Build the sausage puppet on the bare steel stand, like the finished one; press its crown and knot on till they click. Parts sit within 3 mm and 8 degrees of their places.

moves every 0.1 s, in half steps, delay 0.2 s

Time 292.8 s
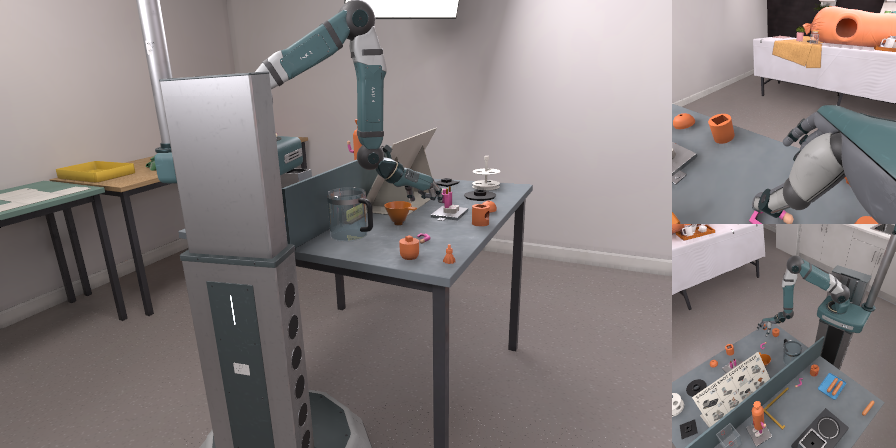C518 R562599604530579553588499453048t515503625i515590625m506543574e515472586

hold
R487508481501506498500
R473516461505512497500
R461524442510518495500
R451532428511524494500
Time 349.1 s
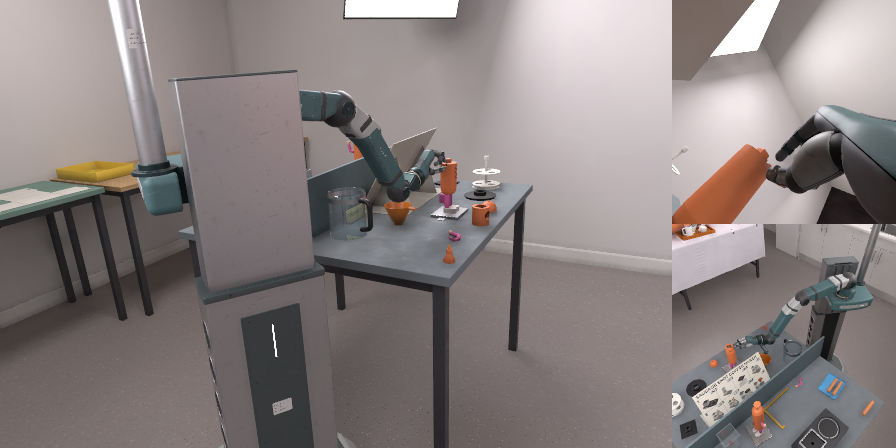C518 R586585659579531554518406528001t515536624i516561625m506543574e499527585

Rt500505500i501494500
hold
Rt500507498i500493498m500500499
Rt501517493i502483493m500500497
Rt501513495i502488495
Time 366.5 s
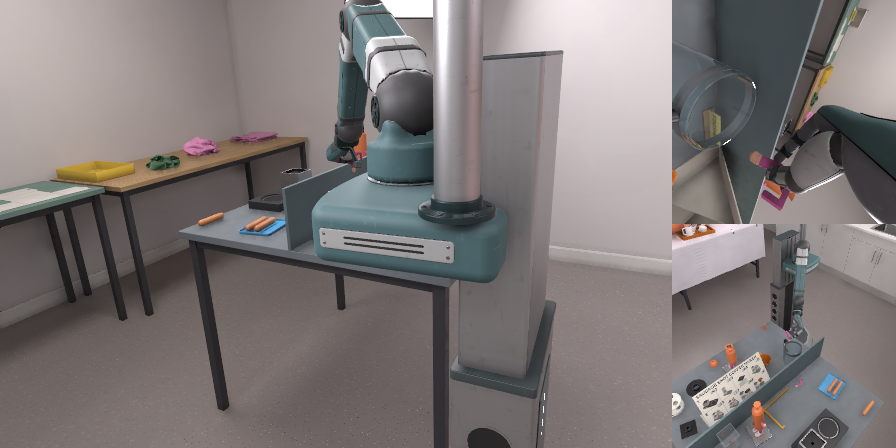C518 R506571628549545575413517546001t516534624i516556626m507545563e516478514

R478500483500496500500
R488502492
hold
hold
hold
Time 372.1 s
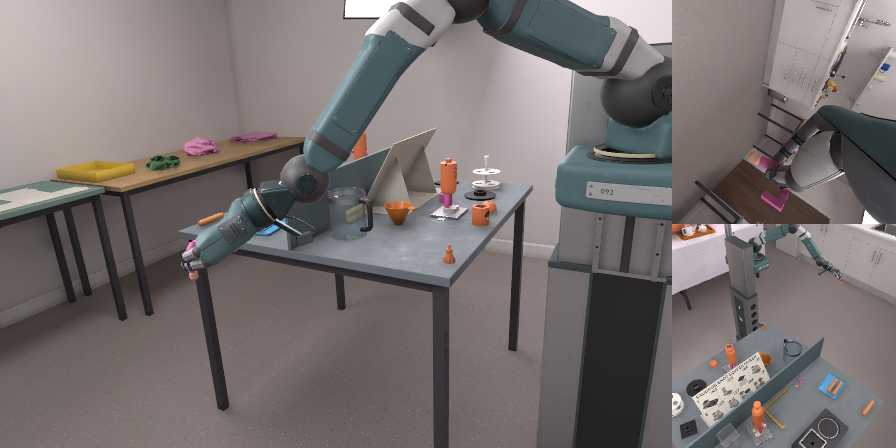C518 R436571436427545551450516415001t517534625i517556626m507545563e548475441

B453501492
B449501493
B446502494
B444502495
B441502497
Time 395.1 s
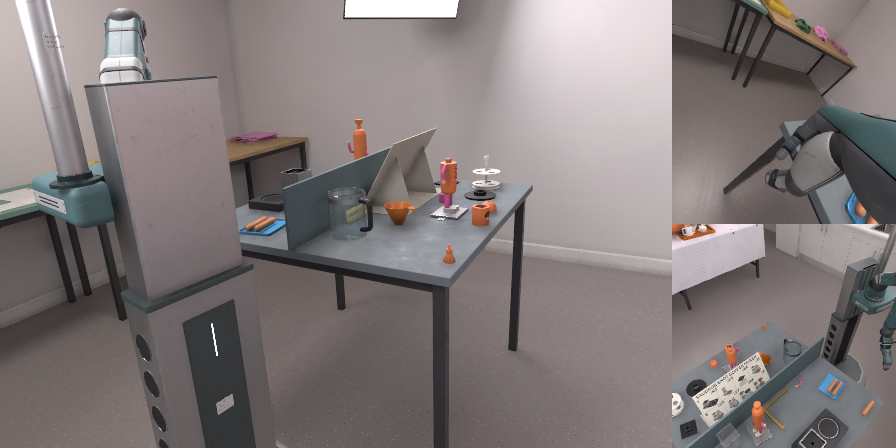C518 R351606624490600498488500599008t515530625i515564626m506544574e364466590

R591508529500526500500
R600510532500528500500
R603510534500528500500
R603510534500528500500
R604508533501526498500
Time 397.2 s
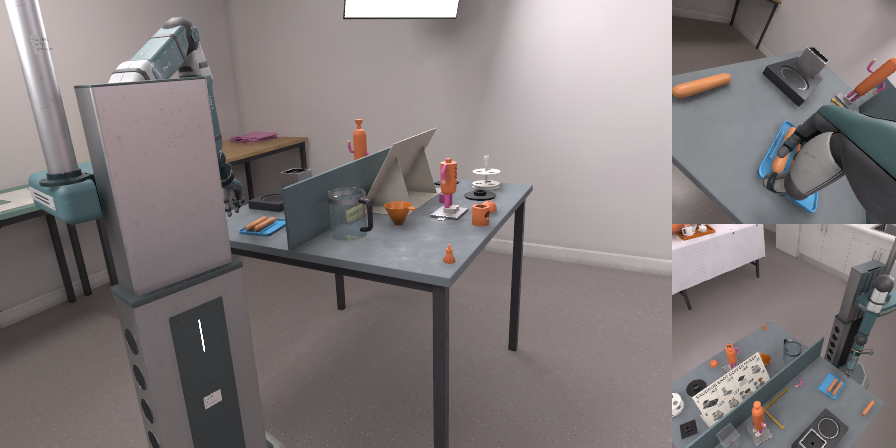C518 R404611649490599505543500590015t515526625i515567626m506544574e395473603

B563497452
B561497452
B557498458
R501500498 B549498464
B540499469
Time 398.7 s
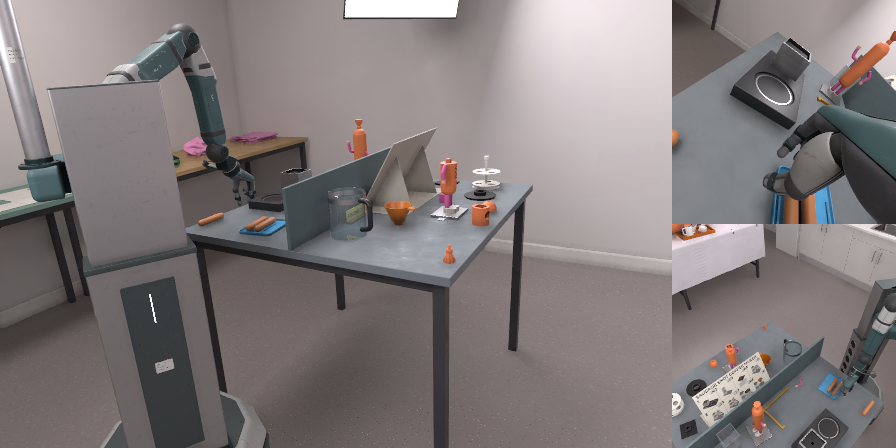C518 R408611682492599507566500575015t515526625i515567626m506544574e386473640

R567508487500514500500
R584510483500516500500
R594508481498518499500
R597508481498518499500
R597510481500516500500
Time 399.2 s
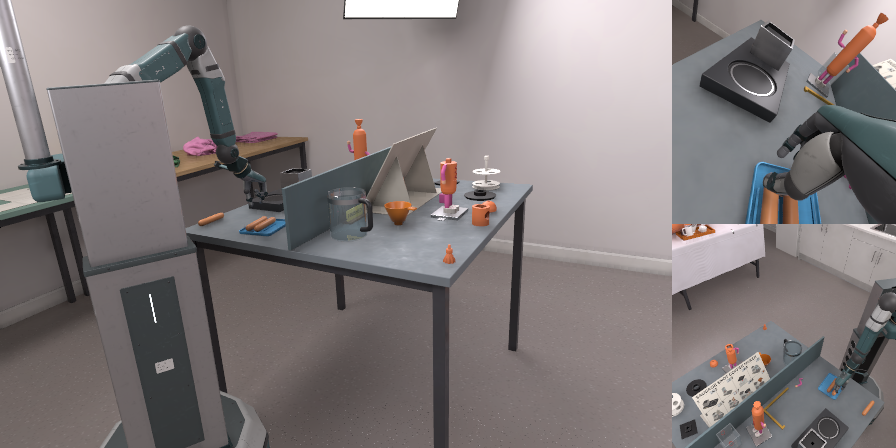C518 R421613680492599508573500568015t515526625i515567626m506544574e393475636

R595510479500516497500
R596510478500516497500
R596508478500516500500
R598508479500514500500
R595510479498512499500
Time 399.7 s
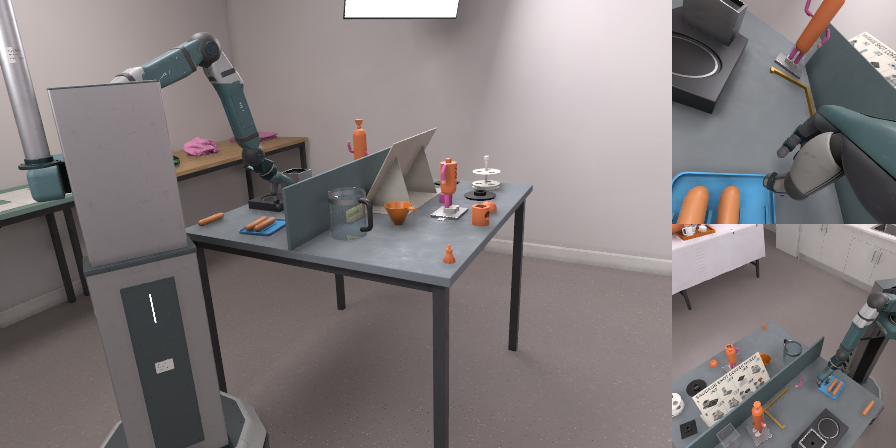C518 R447615675494599509583500556015t515526625i515567626m506544574e404481630

R592510480498512499500
R588508481500512497500
R570506484501508498500
R547504488500506500500
R525502493
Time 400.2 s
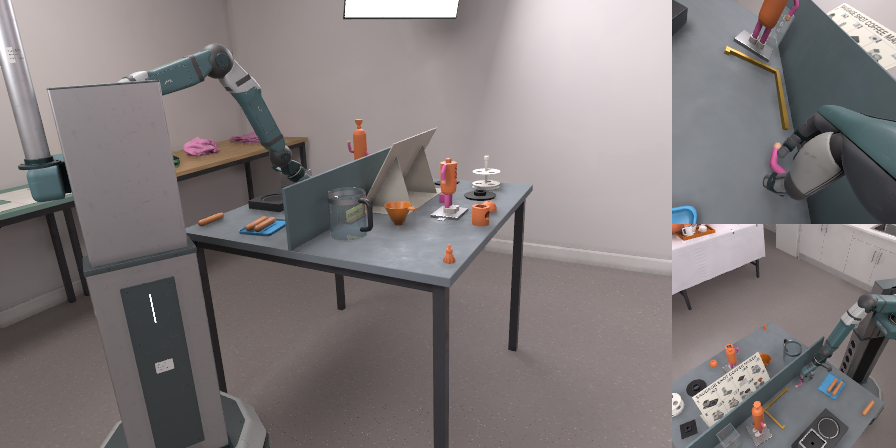C518 R472618670495600509589500545015t515526625i515567626m506544574e413490624

hold
hold
hold
R500516500
R499532502
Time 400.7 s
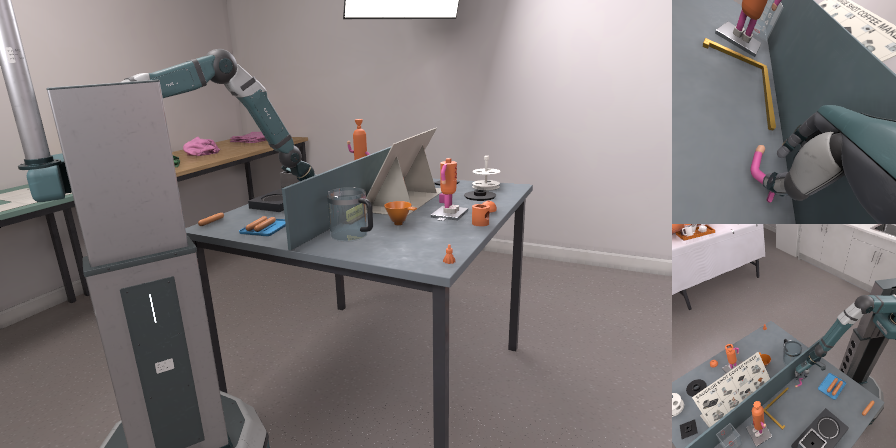C518 R479619669496600509591500542015t515526625i515567626m506544574e415493622

R499532502
R499528502
R499524502
R499522502
R499520502
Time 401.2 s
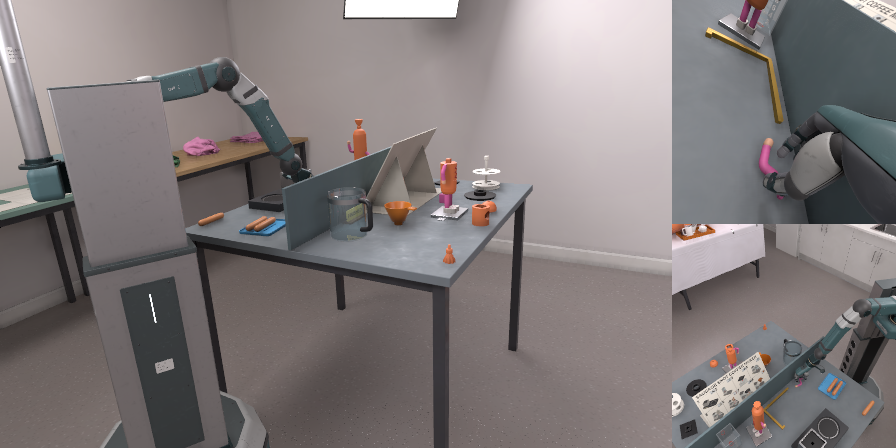C518 R479626669495600509591501543015t515526625i515567626m506544574e416499623

R500516500
R500508500
hold
hold
Rt500507500i500494500
hold
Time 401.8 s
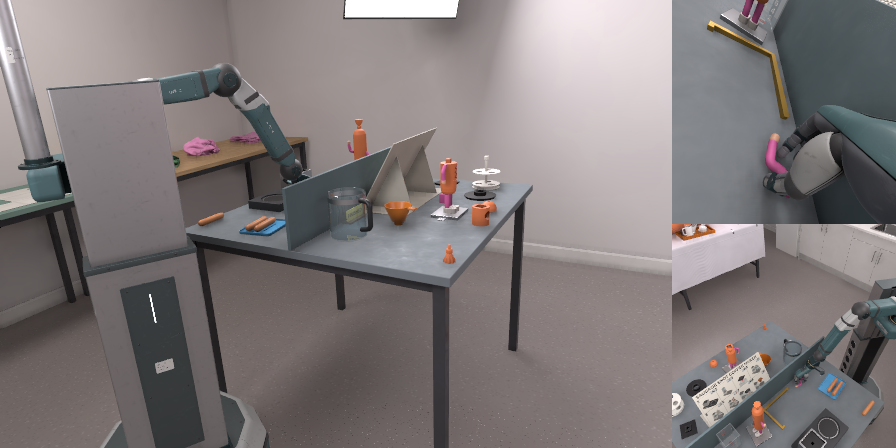C518 R479630669496600509590500543015t515526625i515567626m506544574e417503624

R498504499500498500500t500506500i500493500
Rt500505500i500493500
Rt500505500i501493500
Rt500505500i501492499
Rt500503499
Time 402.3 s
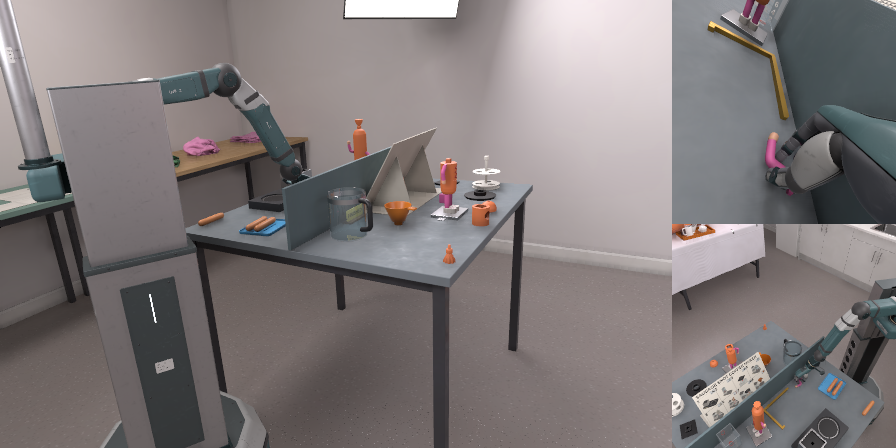C518 R479630669496600509590499543003t515534625i515561627m506544574e417503624

Rt501508497i502488496m500500498
Rt501515494i503483493m500500497
Rt501517494i503482493m500500497
Rt502517494i503484494m500500497
Rm500500497
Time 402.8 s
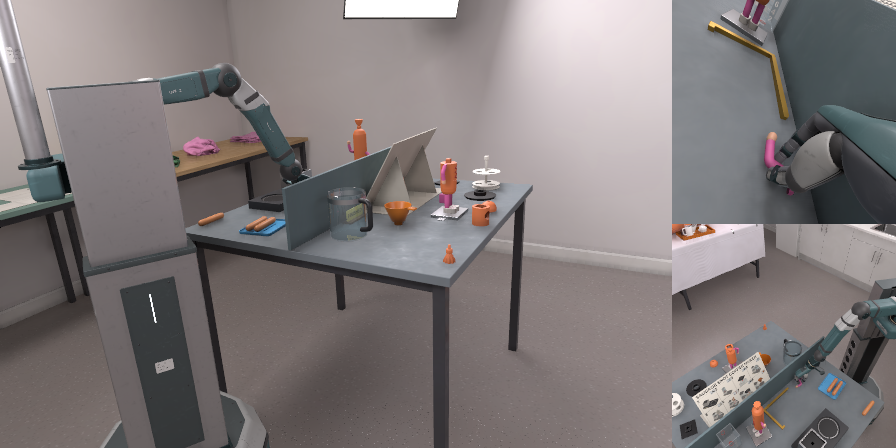C518 R479630669496600509590500543001t515535624i516557626m506544572e417503624

Rm500500497
hold
Rm500500497
R499492502
R499470502
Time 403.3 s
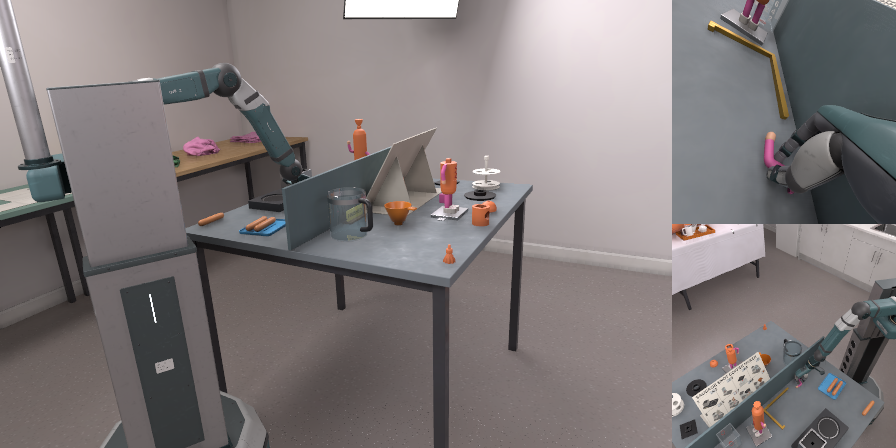C518 R479630669496600509590500543000t515535624i517557626m506544568e417503624

R500446500501500498500m500500497
R498432499503500497500
R496420499502500494500
R493408502506498490500m500501498
R492398503509498487500
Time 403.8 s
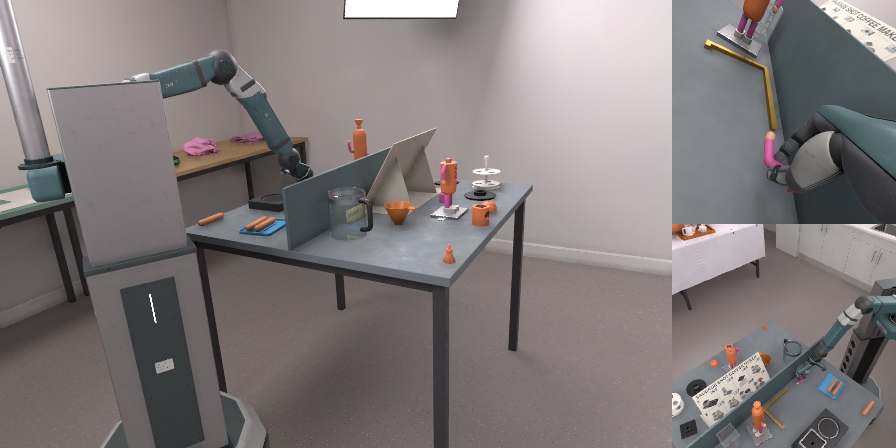C518 R478617669498599510590498543000t515535624i517557626m506544564e415494623

R490396502509498487500
R492398501508498488500
R492398501508498488500
R500400497506500490500
R514402491504502493500
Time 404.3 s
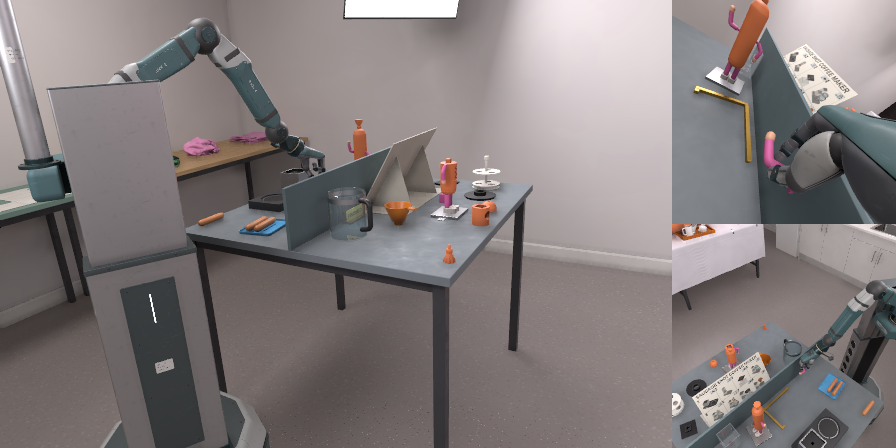C518 R477589670510598517588483544001t515535624i517557626m506545562e407472618

R538416480497506503500
R563436467491510513500t504516494
R581454459487512521500
R590468454485514527500
R593476448486514528500
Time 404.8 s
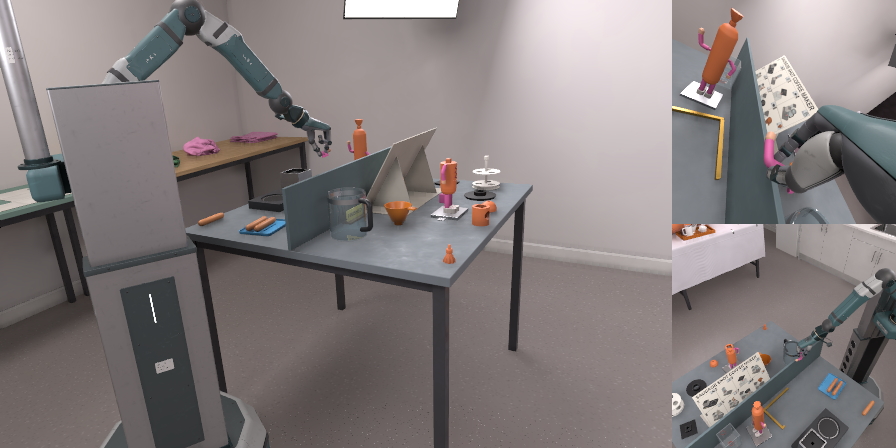C518 R486567664509598515591486539001t516536624i517557626m506545562e401459610

R590482443488514526500
R562504435493514518500
R519534429500510500500
R489546440503506487500
R476538458505504486500
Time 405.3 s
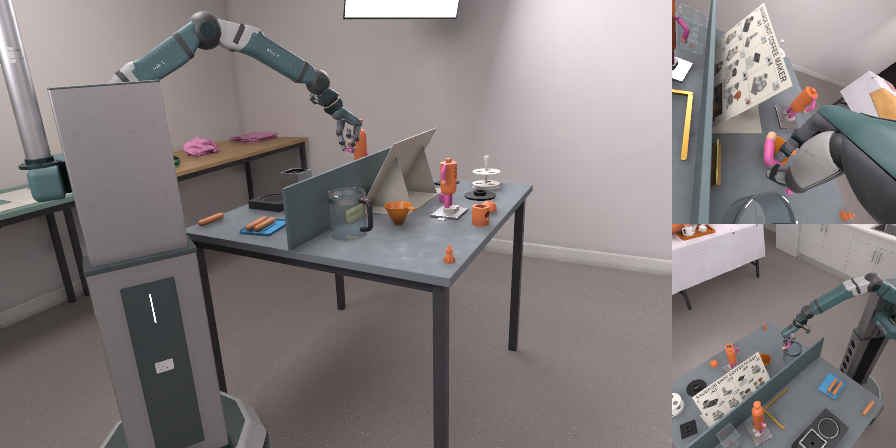C518 R506564649489599505596509527001t517536624i517557626m506545562e412470606

R481528476504502490500
R494512489
hold
hold
hold
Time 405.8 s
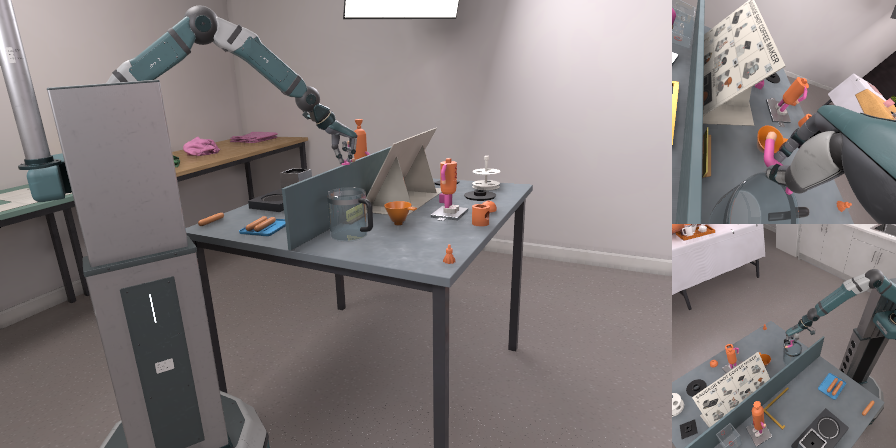C518 R503572641498600508597500524001t517536624i517557626m506545562e411466602

B497500500
B489500500
B478500500
R501500496 B467500500
B457500499
B448500499
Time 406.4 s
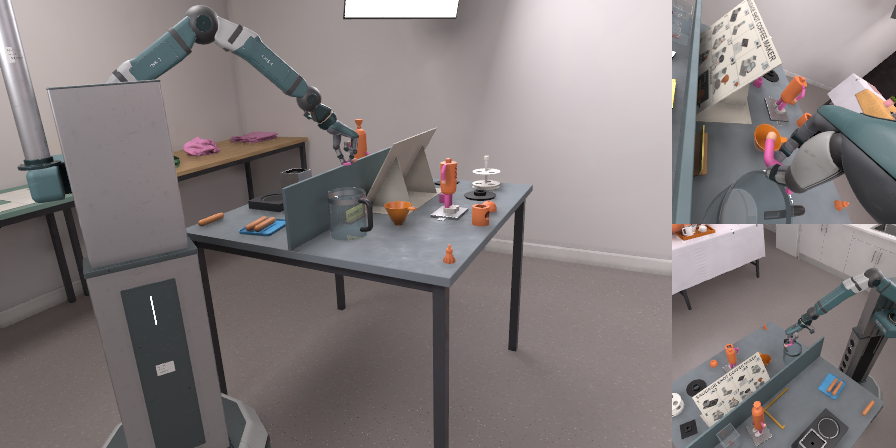C518 R505572638498600508597500525001t517536624i517557626m506545562e413466598

B442500499
B438500500
B436500500
B436500500
B438500500
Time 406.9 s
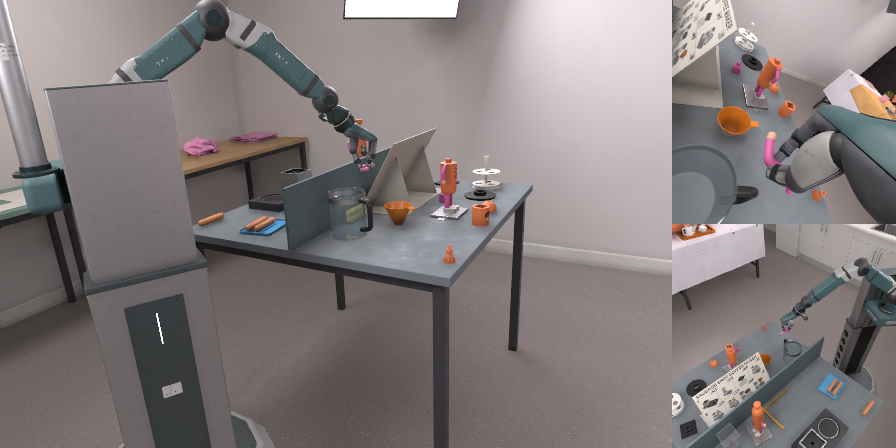C518 R518572611498600508597500525001t517536624i517557626m506545562e426466572

B442500500
B448500500
B456500500
B466500500
B477500500
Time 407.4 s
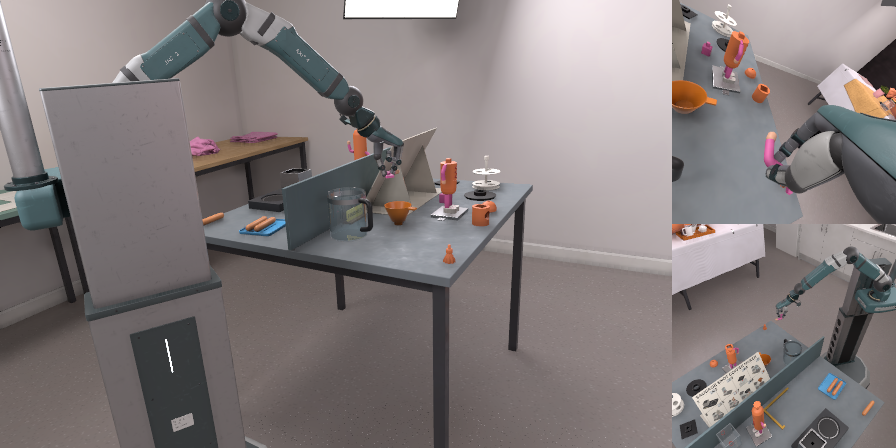C518 R534572582498600508597500525001t517536624i517557626m506545562e442466543

B489500500
hold
hold
R499524502 B500500500
R500552500
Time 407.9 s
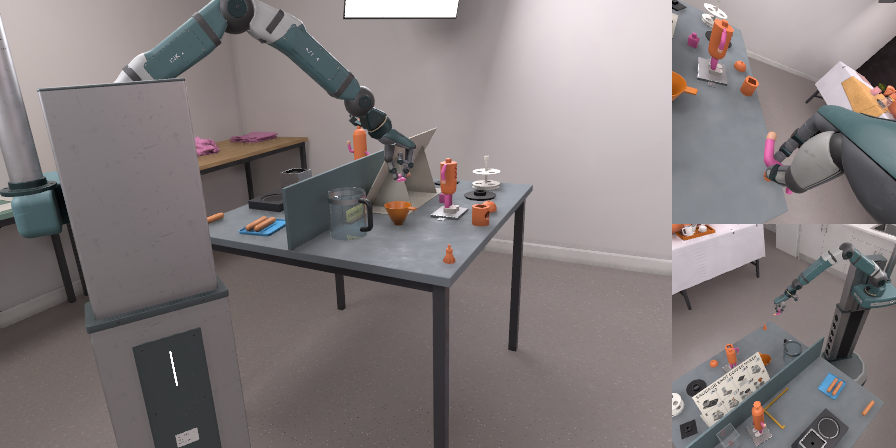C518 R539572572498600508597500524001t517536624i517557626m506545562e447466533

R499578502498498499500
R497596503
R496606505498498499500
R497608503
R499606502500498497500
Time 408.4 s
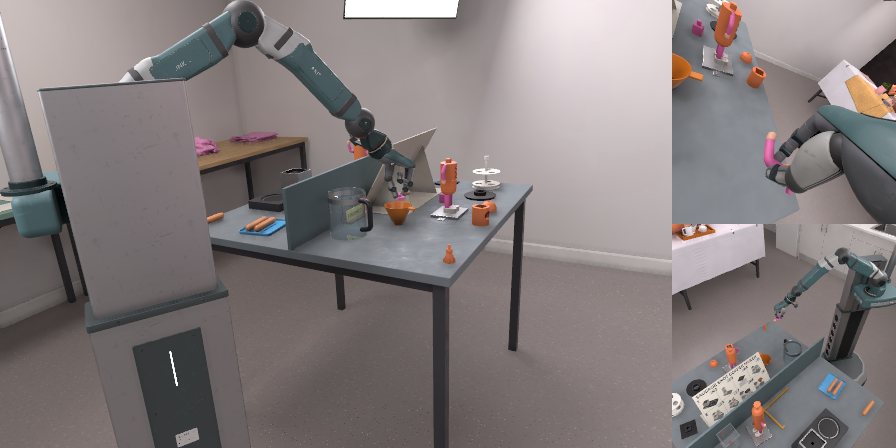C518 R538588573498600507597500526001t517536624i517557626m506545562e452475535

R497604503500498497500
R497594503498498499500
R497582500
R497564500
R500548500
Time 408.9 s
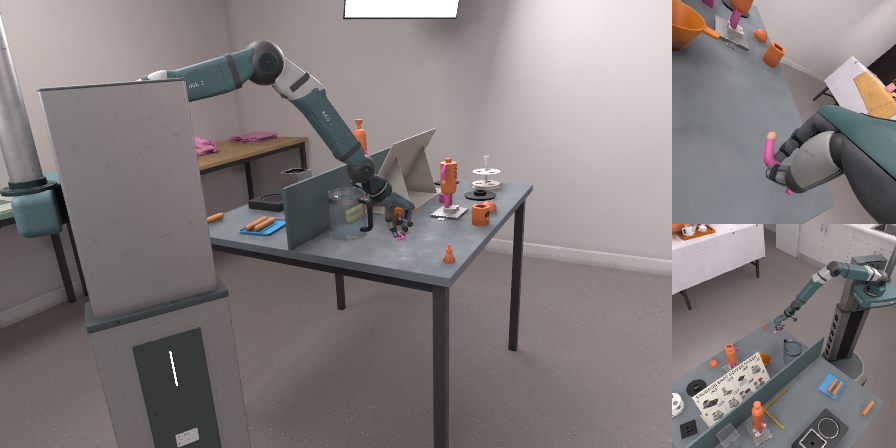C518 R538617574499600506596499528001t517536624i517557626m506545562e460496539

R500532500
R500520500
R498510499
hold
hold
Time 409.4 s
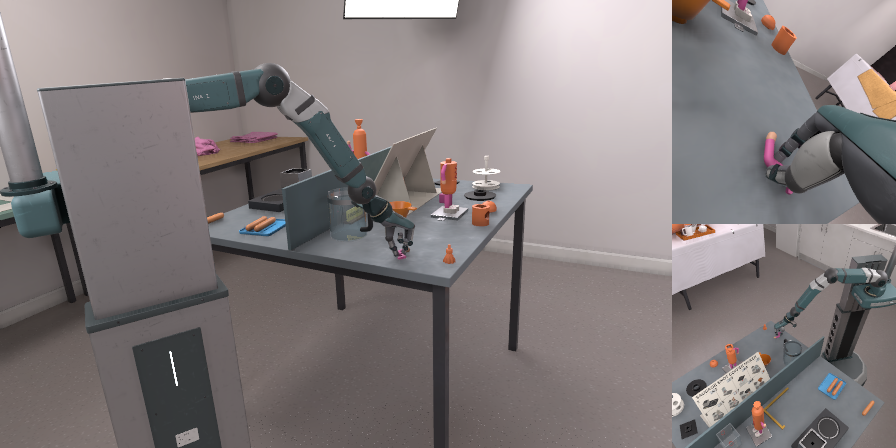C518 R538629574499600506596499528001t517536624i517557626m506545562e461507540

hold
Rt501508498i501491497
Rt500499500i500499500
Rt500498500i500502500
Rt500496500i500504500
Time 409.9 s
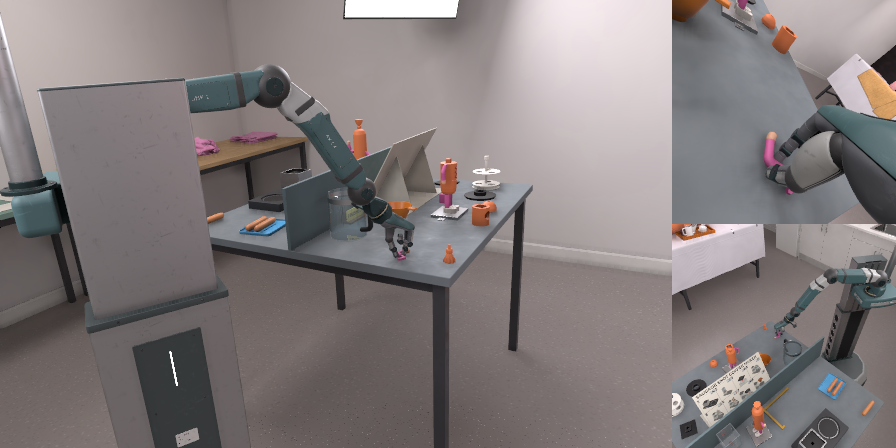C518 R538629574499600506596499528002t517535624i517558626m506545562e461507540

Rt500494500i499508499m500500502
Rt499494500m500497504
Rt499498500i499504500m500499505
Ri499500500m500499508
hold
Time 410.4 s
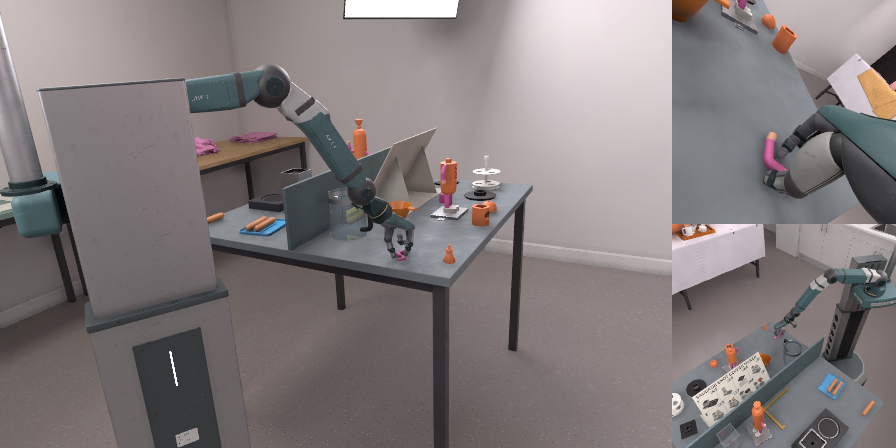C518 R538629574499600506596499528012t516528624i516566626m506543565e461507540

Rm500500505
hold
Rm500500502
hold
R500488500t500498500i500502500
R500468500
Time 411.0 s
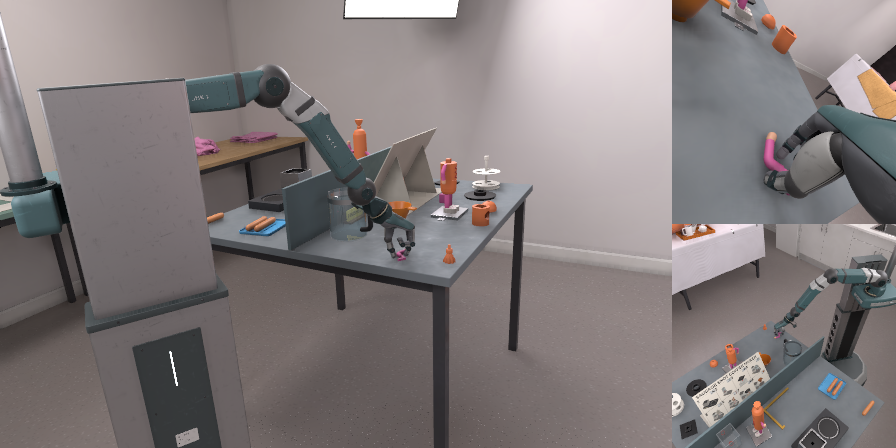C518 R538629574499600506596499528011t516529624i515565626m506543574e461507540

R484458500497496500500
R457464500492490506500
R429476502486482509500
R408490502484476512500
R397498503483474514500
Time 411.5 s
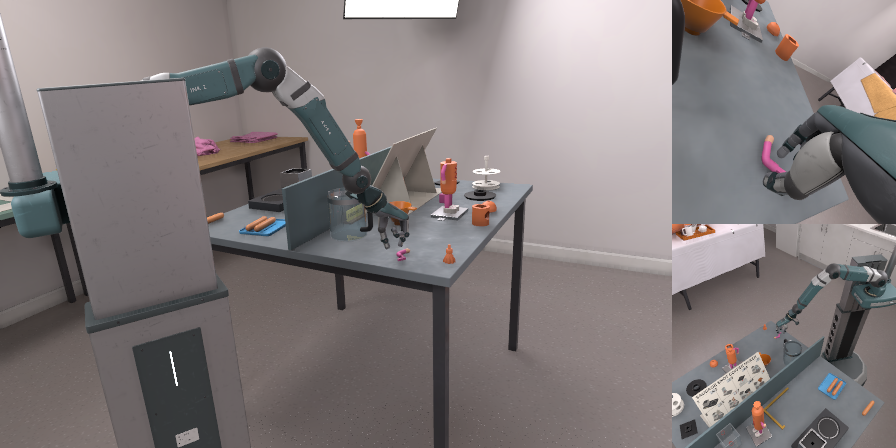C518 R532621573497600502594502533014t515527625i515567626m506543574e460498540

R393500504481472515500
R391500506481470515500
R390502505481468515500
R391502506481466515500
R391502506483466514500
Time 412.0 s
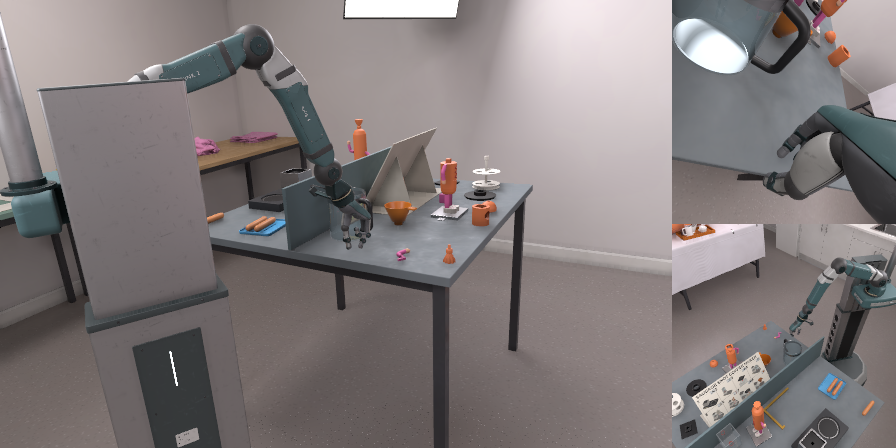C518 R503621573487598483581520555014t515527625i515567626m506543574e453485544

R390502505483464514500
R390500505483462514500
R388502506484462515500
R388502506484460515500
R388502506484458515500
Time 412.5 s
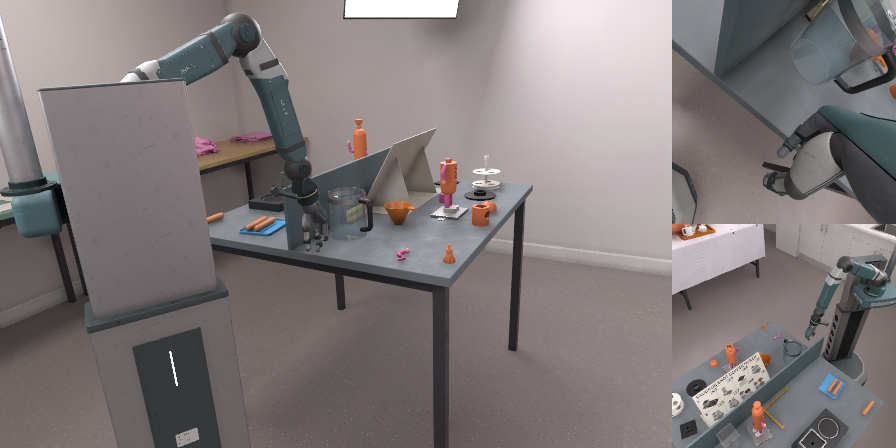C518 R473621573485591463555539574014t515527625i515567626m506543574e445478552

R388502506483456514500
R387502505484452512500
R387502505484450512500
R387502505484448512500
R388502503484446512500
